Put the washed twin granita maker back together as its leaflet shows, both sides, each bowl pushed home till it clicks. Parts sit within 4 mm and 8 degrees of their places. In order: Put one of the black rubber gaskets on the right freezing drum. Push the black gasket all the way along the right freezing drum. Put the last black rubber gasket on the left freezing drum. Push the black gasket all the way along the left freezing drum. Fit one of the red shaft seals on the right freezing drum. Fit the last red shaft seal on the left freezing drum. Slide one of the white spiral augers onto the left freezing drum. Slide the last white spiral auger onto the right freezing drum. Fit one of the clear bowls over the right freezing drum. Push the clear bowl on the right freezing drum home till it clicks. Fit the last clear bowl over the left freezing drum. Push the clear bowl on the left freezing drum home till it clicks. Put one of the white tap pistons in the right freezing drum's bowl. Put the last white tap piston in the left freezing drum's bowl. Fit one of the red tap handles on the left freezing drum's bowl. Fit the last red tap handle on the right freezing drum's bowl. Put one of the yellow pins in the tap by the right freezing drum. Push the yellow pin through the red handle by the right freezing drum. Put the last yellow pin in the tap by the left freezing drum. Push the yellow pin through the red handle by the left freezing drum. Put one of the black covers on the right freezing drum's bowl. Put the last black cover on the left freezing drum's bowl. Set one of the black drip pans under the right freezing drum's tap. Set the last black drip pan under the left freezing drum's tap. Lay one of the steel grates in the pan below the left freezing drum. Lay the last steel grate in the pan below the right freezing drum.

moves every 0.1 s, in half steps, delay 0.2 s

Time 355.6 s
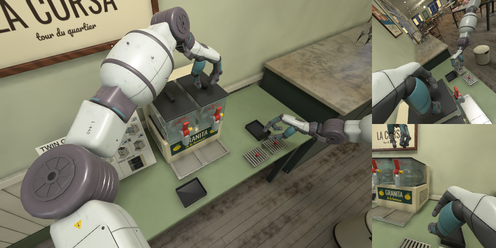C549 R599682392436577501456463582008t521538653i523580655m509554593e721588315 L516605397499600503414500449036t522471654i534414654m509414655e451577285

R477506508502492471500
R483502514503494470500
R489498519503498470500
R494494522503500470500
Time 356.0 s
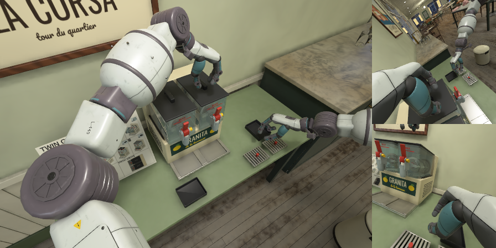C549 R594685393453588497444473579008t521538653i523580655m509554593e720597316 L516605397499600503414500449036t522471654i534414654m509414655e451577285

R500488525504502468500
R506482526506504469500
R509478528507506472500e485536510
R514476528506508473500e483540509
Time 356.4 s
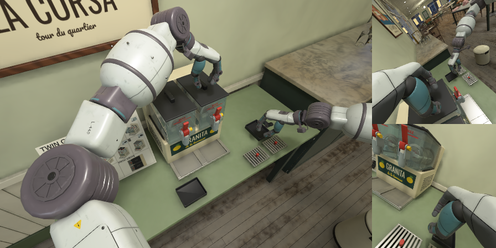C549 R594684398477597499439486578008t521538653i523580655m509554593e717606318 L516605397499600503414500449036t522471654i534414654m509414655e451577285

R516476525505510475500e482538511
R517472523507510476500e482532511
R517474519506510478500e482528511
R516474516504510481500e485522510
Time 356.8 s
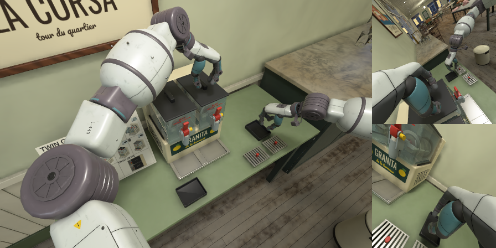C549 R597679403493600503441493580008t521538653i523580655m509554593e714613320 L516605397499600503414500449036t522471654i534414654m509414655e451577285

R515478513503510486500e486522508
R513480510502508488500e490520506
R511486509503506490500e491514504
R507492504501504494500
